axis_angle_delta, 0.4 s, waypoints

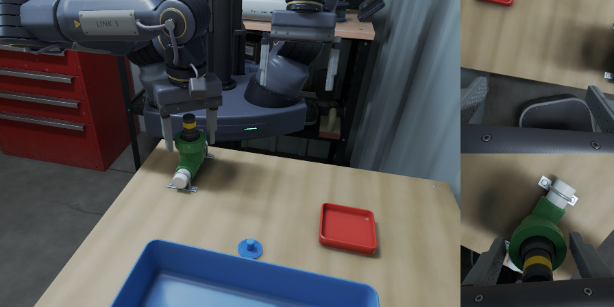R 444 -100 71, 0 0 -100, 28 -96 0, 70. L 408 102 168, 37 -9 -93, -24 -97 0, 110. Camera 1014 -87 433, -82 9 -57, 10 99 2

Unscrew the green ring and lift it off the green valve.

right position: 0.0 0.0 0.0; rotation: 0.01 -0.01 -1.00 48.3
left position: 0.0 0.0 0.0
